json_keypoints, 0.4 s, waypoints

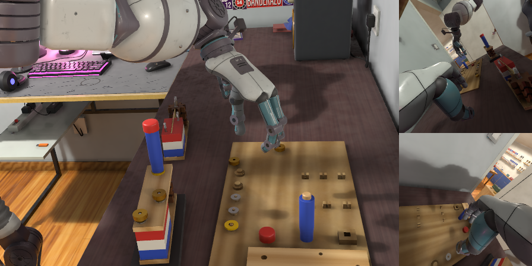R 752 -220 181, 0 0 -100, 59 -81 0, 66, tips 21 15 154, 34 101 155, 9 101 154. L 724 206 98, 7 -42 -90, -15 89 -43, 60, tips 21 -18 153, 30 -98 154, 6 -99 154. Base. Camera 666 -1069 634, -2 89 -46, 100 -2 -10
{"right": {"points": [752.3, -219.2, 300.6, 727.1, -184.8, 180.5, 777.7, -254.5, 180.8], "thumb": [21.5, 14.7, 153.6], "index": [33.9, 101.1, 154.9], "middle": [9.0, 101.3, 154.4]}, "left": {"points": [715.5, 256.8, 207.0, 718.3, 242.1, 81.3, 730.7, 170.4, 115.7], "thumb": [21.3, -17.5, 153.4], "index": [29.8, -98.2, 154.5], "middle": [6.0, -98.7, 154.5]}, "base": [0.0, 0.0, 0.000]}

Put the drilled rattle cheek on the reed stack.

{"right": {"points": [801.0, -332.3, 295.8, 794.4, -292.1, 175.0, 809.3, -377.2, 176.8], "thumb": [21.7, 14.6, 153.7], "index": [34.2, 101.2, 155.0], "middle": [9.0, 100.9, 154.9]}, "left": {"points": [716.1, 257.3, 207.7, 719.0, 242.3, 82.1, 731.3, 170.9, 116.5], "thumb": [21.3, -17.4, 153.4], "index": [29.8, -98.5, 154.5], "middle": [6.0, -98.2, 154.5]}, "base": [0.2, 0.0, 0.000]}
